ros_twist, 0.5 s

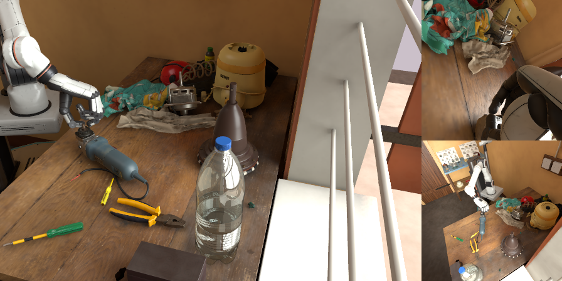R 374 -487 827, 7 -27 -96, 96 26 0, 0, tips 25 55 155, 26 79 157, 9 62 105, -14 57 94, -31 55 84. Base. Camera 589 -1586 1511, 14 81 -56, 99 -15 3

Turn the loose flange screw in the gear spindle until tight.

twist: {linear: {x: -0.002, y: 0.001, z: -0.001}, angular: {x: -0.01, y: 0.01, z: -0.87}}
gripper: {position: 0.000}
thumb: {thumb_x: 0.002, thumb_y: 0.007, thumb_z: -0.007}
index: {index_x: 0.002, index_y: -0.007, index_z: -0.007}
middle: {middle_x: 0.000, middle_y: -0.003, middle_z: -0.010}
ring: {ring_x: 0.000, ring_y: 0.000, ring_z: -0.008}
little: {little_x: 0.001, little_y: 0.002, little_z: -0.008}
cmd_vel: {linear: {x: 0.000, y: 0.000}, angular: {z: 0.000}}
